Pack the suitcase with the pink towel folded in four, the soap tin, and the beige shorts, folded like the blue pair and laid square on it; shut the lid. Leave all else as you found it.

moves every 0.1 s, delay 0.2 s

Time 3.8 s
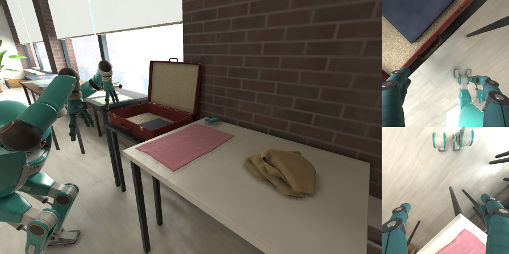C522 R378581439500600500498500600126t500425646i512574647m488574647e375557373 L374579536500600500503500400126t500575645i512426647m488426647e329555585

hold
R500498500 L500498500
R499492500e498492500 L499493500e500495500
R499486500e497485500 L499486500e499487500
R499480500500500499500e496480500 L499480500500500499500e498480499
R500476500e495476500 L500476500e498477498
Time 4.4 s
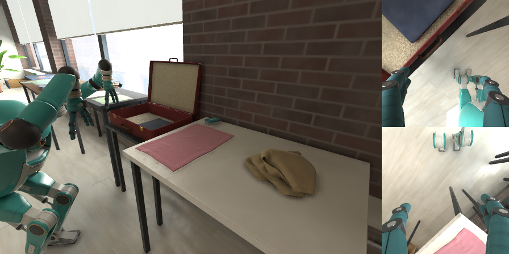C522 R378577439500600500498500600126t500425646i512574647m488574647e374554373 L374576536500600500503500400126t500575645i512426647m488426647e329552584

R500472500e495475502 L500472500e499474497
R500473500e496476502 L500472500e498474497
R500479500e496479500 L500478500e498478498
R500483500e497482499 L500483500e499482499
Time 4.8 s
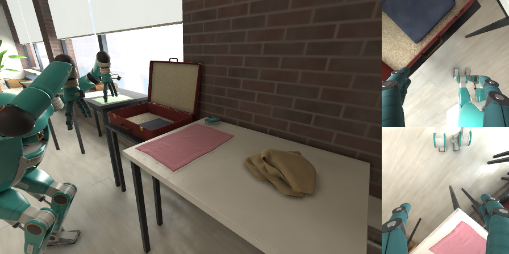C522 R378565439501600500498500600126t500425646i512574647m488574647e372543374 L374564536501600500503500400126t500575645i512426647m488426647e328541583

R501481500e497480500 L500481500e499480499
R500477500e496477500 L500477500e498477498
R500480500e496479500 L500480500e498479499
R500481500e497481500 L500481500e499481499
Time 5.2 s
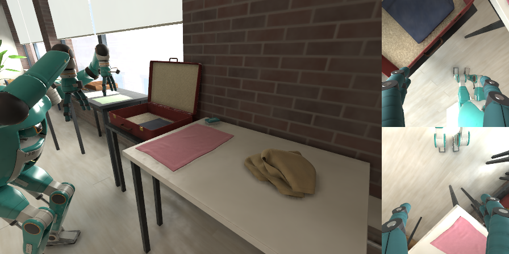C522 R378556439501600500498500600126t500425646i512574647m488574647e371534374 L374555536501600500503500400126t500575645i512426647m488426647e327532583

R500479500e497479501 L501479500e499479499
R500478500e496478500 L500478500e499477498
R500480500e496479500 L500480500e499479499
R501485500e496481499 L501485500e498481500
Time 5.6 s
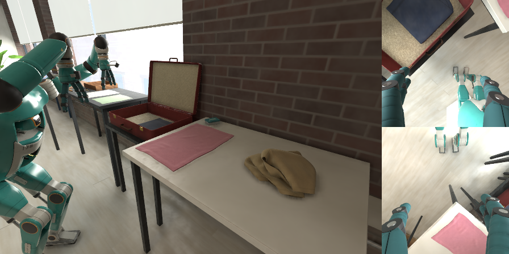C522 R378547439501600500498500600126t500425646i512574647m488574647e369525374 L374546536501600500503500400126t500575645i512426647m488426647e327523582

R501492500500500501500e497488498 L501491500e498487500
R501499500 L501498500500500501500
L500501500
hold
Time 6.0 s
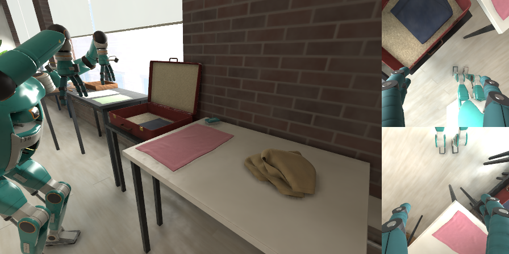C522 R378544439500600500498500600126t500425646i512574647m488574647e368520374 L374542536500600500503500400126t500575645i512426647m488426647e326518582

hold
hold
hold
B501499501
B502496503
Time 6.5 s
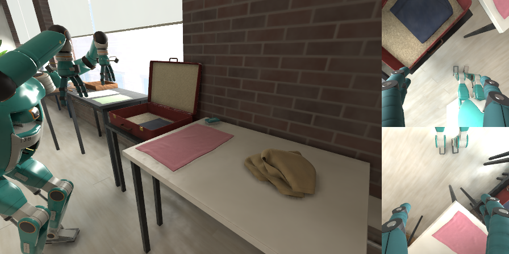C522 R378543439500600500498500600126t500425646i512574647m488574647e368520374 L374542536500600500503500400126t500575645i512426647m488426647e327518582

B504493506
B506491508
B508488510
B509486512
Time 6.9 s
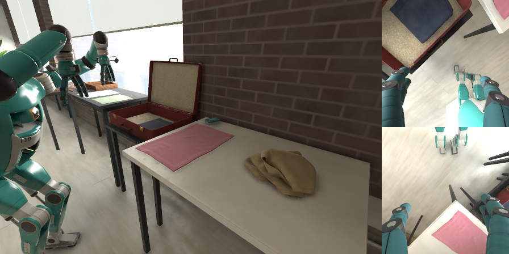C522 R380543438500600500496500600126t500425646i512574647m488574647e371520373 L374542535500600500504500400126t500575645i512426647m488426647e326518580

B510484514
B511482516
B513479519
B515477521
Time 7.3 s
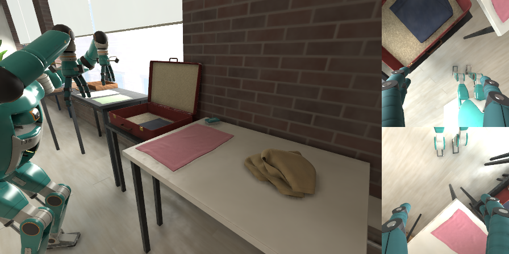C522 R385543436500600500492500600126t500425646i512574647m488574647e379520370 L376542533500600500508500400126t500575645i512426647m488426647e326518576

L501500499 B516475522
B517473523
B519471525
B520470527
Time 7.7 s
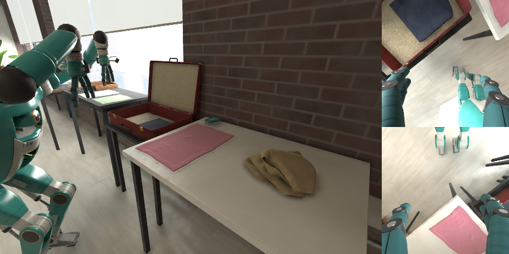C522 R393543434500600500486500599126t500425646i512574647m488574647e392520367 L378542530500600500515500401126t500575645i512426647m488426647e325518569

B521469528
B521467529
B522465530
B523464531
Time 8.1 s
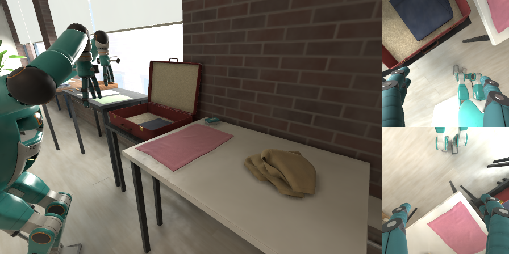C522 R403543431500600500478500598126t500425646i512574647m488574647e409520365 L381542525500600500523500403126t500575645i512426647m488426647e325518560

B524464532
B525463533
B525462534
B525462534
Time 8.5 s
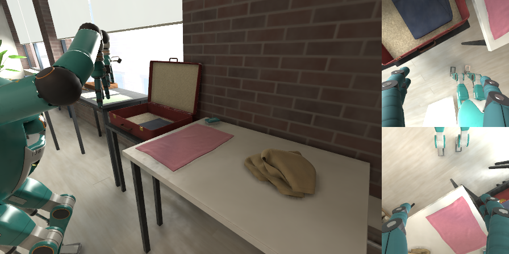C522 R416543429500600500469500595126t500425646i512574647m488574647e428520363 L384542520500600500532500405126t500575645i512426647m488426647e325518549

B526461534
B526461534
B525461535
B525462535
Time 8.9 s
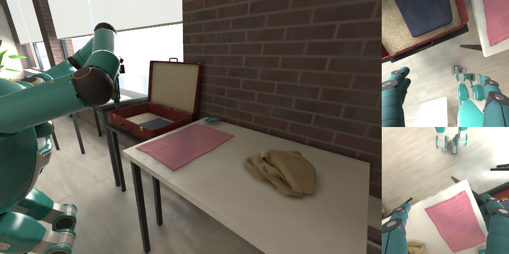C522 R430543428500600500459500591126t500425646i512574647m488574647e449520364 L389542515500600500542500409126t500575645i512426647m488426647e327518538

B525462534
B525462533
B525462533
B524463533
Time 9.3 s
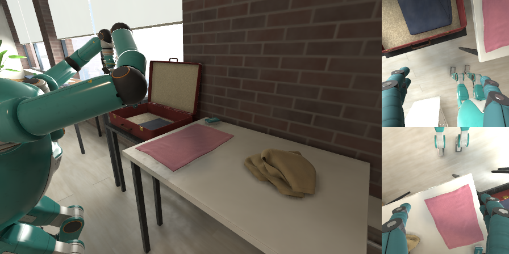C522 R444543428500600500449500586126t500425646i512574647m488574647e469520367 L394542511500600500551500414126t500575645i512426647m488426647e330518527

B523465532
B523466530
B522467529
B521468528
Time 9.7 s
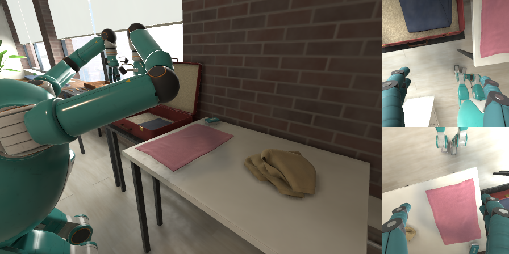C522 R457543430500600500441500581126t500425646i512574647m488574647e488520372 L399542508500600500560500420126t500575645i512426647m488426647e334518517

B519470527
B518471525
B517473524
B516475522
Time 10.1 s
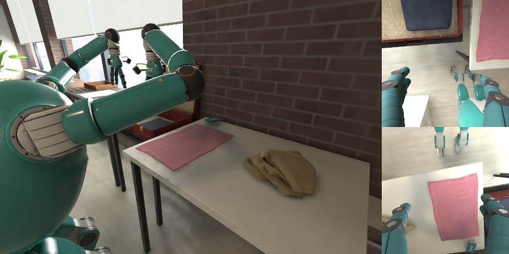C522 R468543433500600500434500576126t500425646i512574647m488574647e504520377 L404542505500600500566500425126t500575645i512426647m488426647e338518509

B515477520
B514479518
B512481516
B510484515
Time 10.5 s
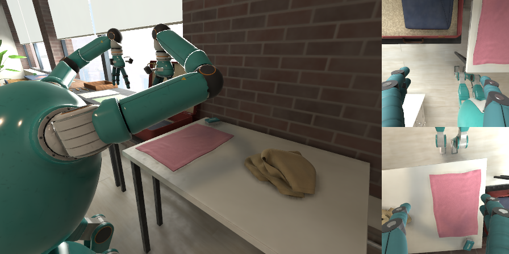C522 R477543436500600500430500571126t500425646i512574647m488574647e515520382 L408542503500600500571500429126t500575645i512426647m488426647e341518504

B509486513
B507488510
B506491508
B504494506
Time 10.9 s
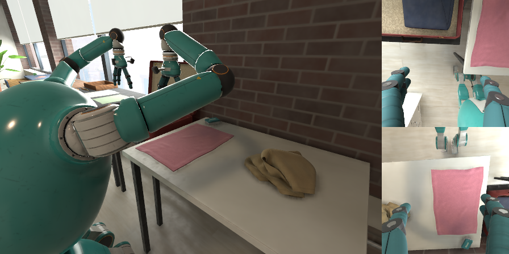C522 R482543438500600500427500568126t500425646i512574647m488574647e522520385 L410542503500600500574500433126t500575645i512426647m488426647e344518500

B503496503
hold
hold
hold
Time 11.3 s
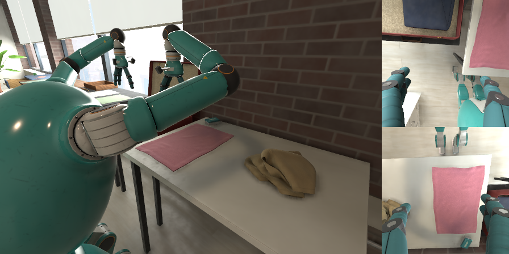C522 R484543439500600500426500567126t500425646i512574647m488574647e524520386 L411542502500600500575500434126t500575645i512426647m488426647e345518499

hold
R508501503500493500500t500508500i500492500m500492500e501497496 L513501498500493500500t500492500i500509500m500509500e511496502
R516502506500486500500t500512500i500488500m500488500e502494492 L527502496500487500500t500488500i500512500m500512500e519489502
R519503506500484500500t500511500i500489500m500489500e502494491 L532502495500484500500t500489500i500511500m500511500e523485501
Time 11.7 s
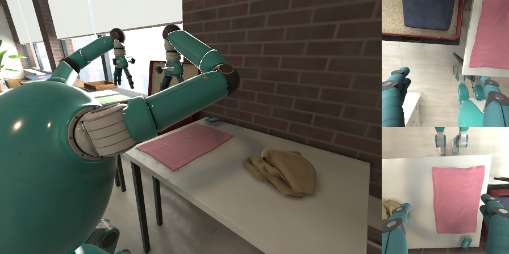C522 R484543439500600500425500566126t500425646i512574647m488574647e524519386 L411542502500600500576500435126t500575645i512426647m488426647e346517500

R517504506500484500500t500509499i500490499m500490499e502494492 L530503495500484500500t500491499i500511499m500511499e522486500
R516506506500485500500t500507500i500489500m500489500e502494492 L528506496500484500500t500493500i500511500m500511500
R515507506500484500500t500506500i500489500m500489500e502495492 L527508496501484499500t500494500i500511500m500511500
R516509506500484500500t500506500i500488500m500488500e502498494 L527509496501484499500t500494500i500512500m500512500
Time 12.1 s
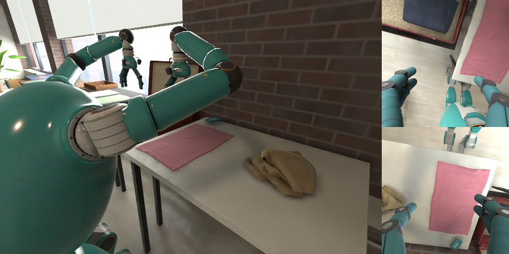C522 R492545442500600500411500546103t500439646i512559647m488559647e525516382 L425543500500600499589500454103t500561646i512441647m488441647e357512500

R515510506501484500500t500507500i500489500m500489500e502497493 L527510497500485500500t500493500i500512500m500512500
R514511506501484499500t500507500i500489500m500489500e501495494 L525511497500485500500t500493500i500512500m500512500
R514512506500484499500t500508500i500489500m500489500e501498496 L524513497500484500500t500492500i500511500m500511500
R514513505500484500500t500508500i500495500m500495500e502503498 L523514497500484500500t500491500i500505500m500505500
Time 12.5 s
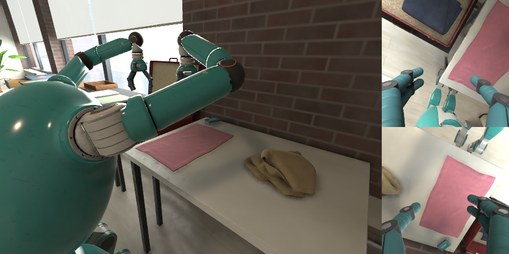C522 R498549444500600500403500523082t500446646i512546647m488546647e526515380 L437548499500600500597500477082t500554646i512455647m488455647e367512501

R514515505500485500500t500509500i500495500m500495500 L523515497500484499500t500491500i500504500m500504500
R513516505500485500500t500509500 L522516498501484499500t500491500
R511516505500484500500t500504500i500499500m500499500 L521517498501485500500t500501500i500501500m500501500
R511518505500484500500t500504499i500494499m500494499 L520518498500485500500t500496499i500506499m500506499
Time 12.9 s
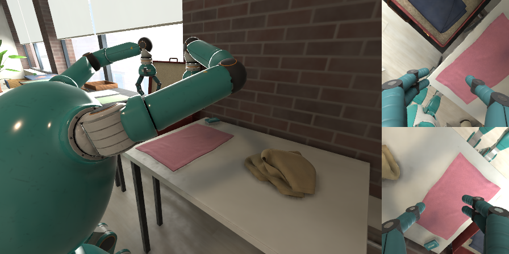C522 R505555447500600500400500500065t500456646i512538647m488538647e527518379 L447554498500600500600500501065t500544646i512462647m488462647e375513502

R511519505500484500500t500503500i500499500m500499500 L520519498500484499500t500497500i500501500m500501500
R510519505500484500500t500506499i500496499m500496499 L519520499500484500500t500493499i500504499m500504499
R510520505501484500500t500502500i500502500m500502500 L518520499500485500500t500485498i500509499m500509499
R510521504501484500500t500501500 L517521500500484499500t500498500i500498500m500498500
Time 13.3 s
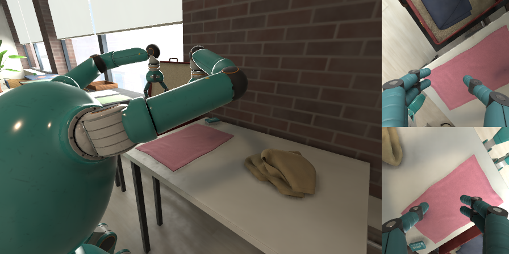C522 R510563449500600500403500475056t500461645i512535646m488535646e528523380 L456562497500600500597500525057t500540645i512466646m488466646e383516501

R510521504500485500500 L516522500500484499500
R509522504500485500500 L516523499500485500500i500494501m500494501
R508523504500484500500 L515523500501484500500
R508524504500484500500e501508501 L514524500501484500500
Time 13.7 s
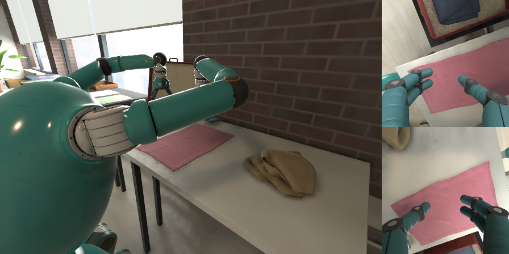C522 R514572451500600500412500453056t500463645i512536646m488536646e530529380 L463572497500600500588500547053t500535645i512466646m488466646e390520501

R507524504500484499500 L513524501500485500500
R507524504501485500500 L512525501500486499500
R507526504500487500500 L512527501500487499500
R506530503500493500500 L511531501500492500500
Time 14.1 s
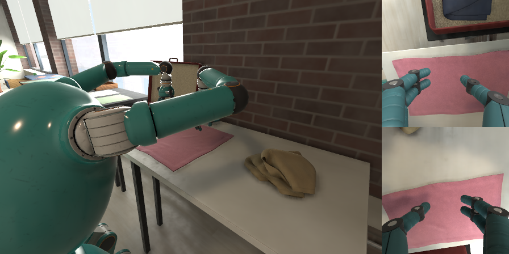C522 R517582453500600500426500433056t500463645i512536646m488536646e530533380 L469582497500600500574500567055t500537645i512464647m488464647e395525501

R505536503 L510536502
R505542503 L509541502
R504542503 L507542502
R502527501 L504527501
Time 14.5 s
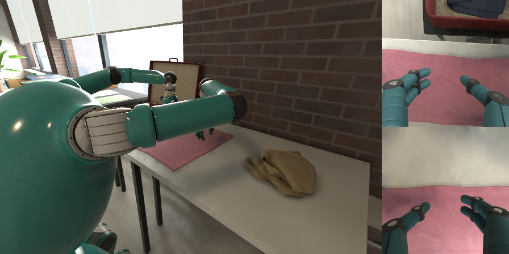C522 R520597454500600500432500427056t500463645i512536646m488536646e530542381 L474597497499600500568501574055t500537645i512464647m488464647e400533500

hold
hold
hold
R500507505500499500500 L500507502
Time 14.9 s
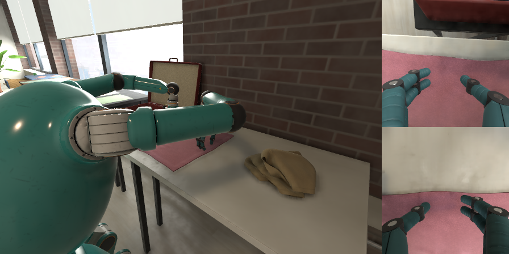C522 R521606455500600500432500427056t500463645i512536646m488536646e530545381 L475606498500600500568500574055t500537645i512464647m488464647e401536500

R501513509 L500513504
R500510506 L500510504500499500500
R500503502
hold
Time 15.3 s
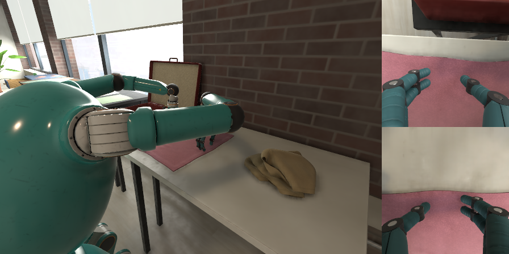C522 R521609457500600500433500426056t500463645i512536646m488536646e529547384 L475610499500600500568500574055t500537645i512464647m488464647e401538500

hold
hold
R500501500 L499502500
R500503499 L499503500
